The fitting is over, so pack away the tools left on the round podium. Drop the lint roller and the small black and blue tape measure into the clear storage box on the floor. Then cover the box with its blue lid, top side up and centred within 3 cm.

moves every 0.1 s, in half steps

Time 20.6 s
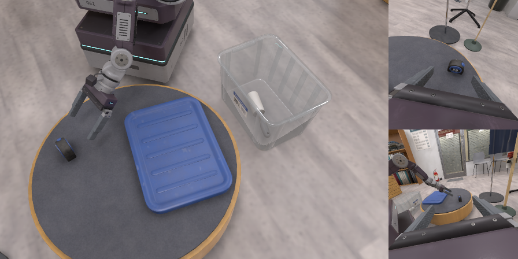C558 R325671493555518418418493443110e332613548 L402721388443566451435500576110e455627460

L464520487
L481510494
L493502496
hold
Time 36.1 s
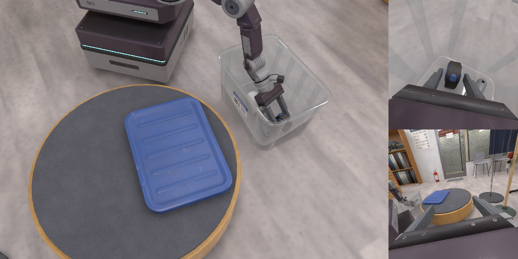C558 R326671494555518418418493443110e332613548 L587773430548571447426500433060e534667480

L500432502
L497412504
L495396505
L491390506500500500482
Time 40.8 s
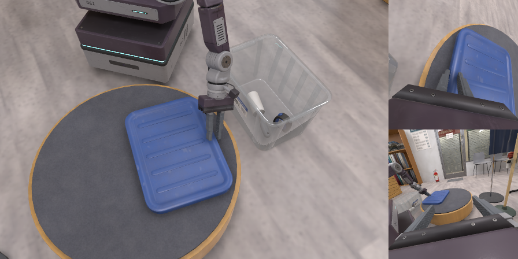C558 R325671494555518418418493443110e332613548 L514740389495582443409473469023e503632461

L502488502
L504470503500500500500
L505452503
L509444506
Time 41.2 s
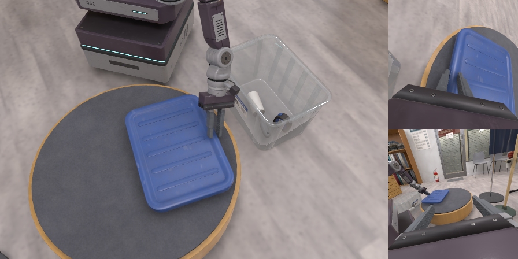C558 R325671493555518418418493443110e332613548 L514737390496582443409474469023e502627463

L516438511
L525432515497498504500
L540426524497496504500
L555424533
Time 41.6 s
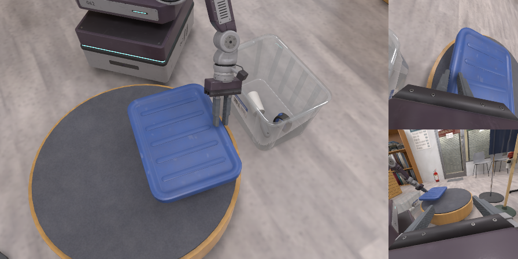C558 R325671493555518419418493443110e332613548 L519724393496582443409473469023e503618470

L565426542500496502500
L574430549
L579436555500494502500
L582446557500494502500
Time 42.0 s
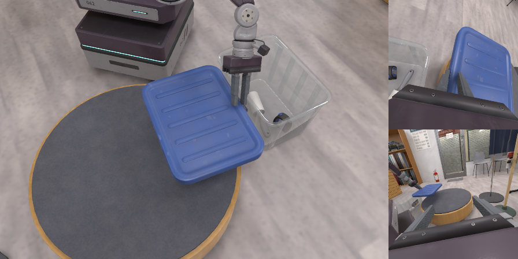C558 R326671493555518418418493443110e332613548 L535707404497582442410473466023e507610481

L584458560500494500500
L587468564500494500500
L589480567500494502500
L588490569500494502500
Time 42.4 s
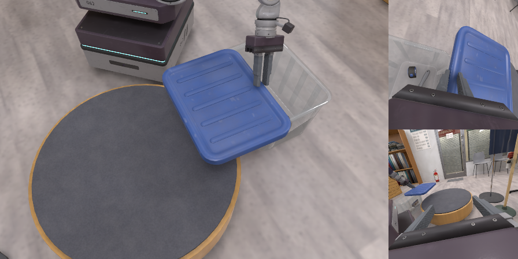C558 R326671494555518418418493443110e332613548 L554700418499582443411473464023e514608490

L588496571500494500500
L587498573500494500500
L587498575500494500500
L585498574500494500500
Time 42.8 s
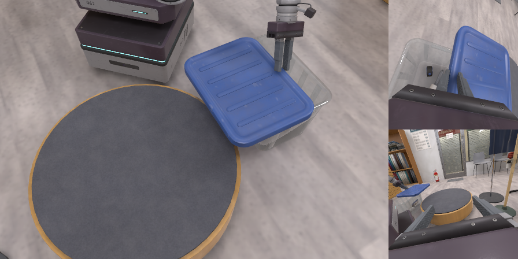C558 R326671494555518419418493443110e332613548 L572700433501582443412473461023e523612497

L583498574502494498500
L579498573502494498500
L570498567502494498500
L560498559502494500500
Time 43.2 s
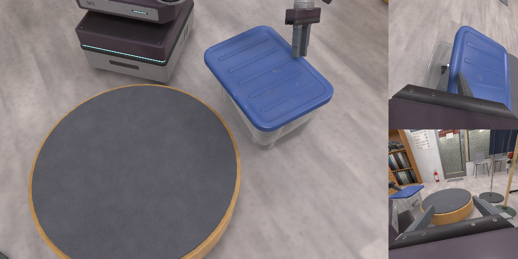C558 R326671494555518418418493443110e332613548 L589700449503583445413475458023e531618504

L549498549502494500500
L539500540
L529498530500498500500
L520498522500498500500
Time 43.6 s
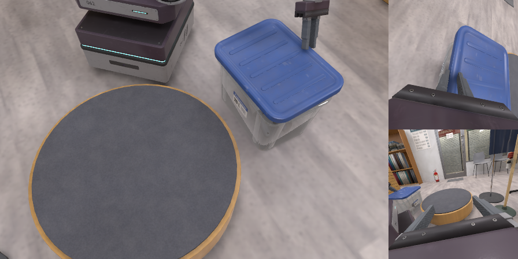C558 R326671494555518418418493443110e332613548 L598700458505584446414477455023e535623508

L508498512
L502496502
hold
hold
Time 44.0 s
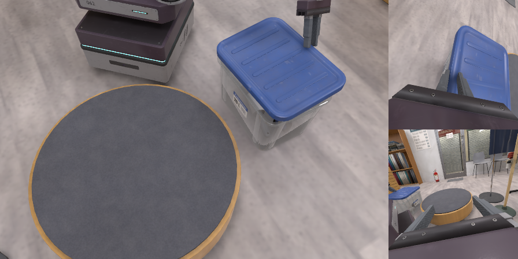C558 R326671494555518418418493443110e332613548 L599700459506584447414477454023e536624508

hold
hold
L498516502498504510500
L498534502501508515500
L500548502502506511500
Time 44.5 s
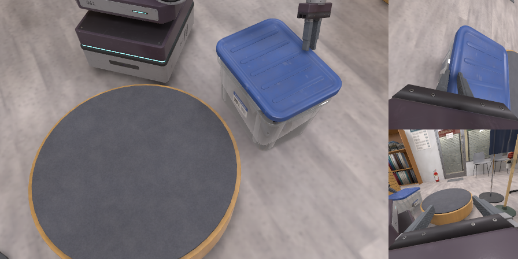C558 R326671494555518419418493443110e332613548 L599704460499585447414473457023e539630508

L498548502499502504500
L498542500
L498534502
L498522502
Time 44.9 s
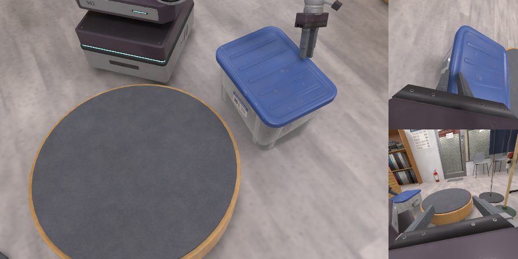C558 R326671494555518418418493443110e332613548 L599714460498585447414472458023e541635507

L498514502
L501506506
L504500511
L503498515
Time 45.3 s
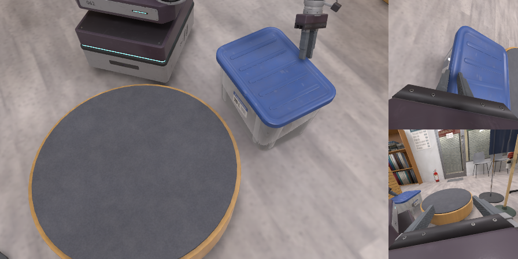C558 R326671494555518418418493443110e332613548 L600716461498585447414472458023e542637508

L502500513
L502508509498500502500
L501516506495500503500
L499522504495500505500
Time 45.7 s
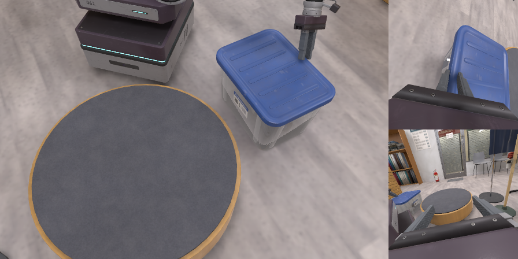C558 R326671494555518418418493443110e332613548 L600719463497583445414469459023e543639510

L500522502495500503500
L500514502
hold
L500500502500500502500
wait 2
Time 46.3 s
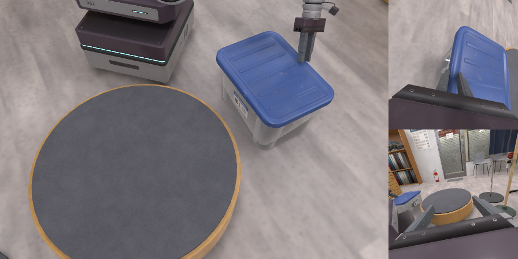C558 R326671494555518418418493443110e332613548 L600721463496582443414468459023e544642510

L500502502502500500522
hold
hold
L498498500500500500500
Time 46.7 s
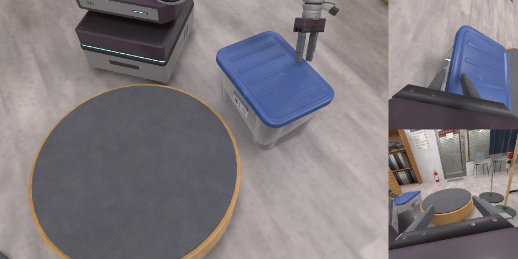C558 R326671494555518418418493443110e332613548 L600722463496583444415468459045e544643510

L498496500
L500484502
L501468506498500500525
L500450512
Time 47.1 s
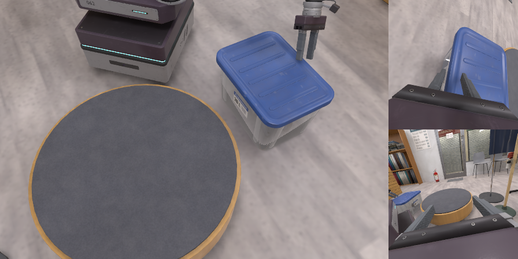C558 R326671494555518418418493443110e332613548 L600718464496582443414468459045e544640511

L499436516
L502422521
L502414523
L500420522
